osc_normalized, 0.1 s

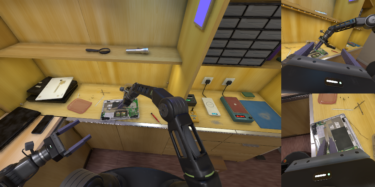R 590 226 93, 2 59 -81, 100 5 6, 13. L 290 328 266, 79 -60 -7, -61 -80 -2, 110. Camera 53 9 779, 71 6 -70, 8 -100 0

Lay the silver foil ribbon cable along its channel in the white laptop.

[-0.011, 0.078, -0.020, -0.003, -0.004, 0.052, 0.76, 0.000, 0.000, 0.000, 0.000, 0.000, 0.000, -1.00]
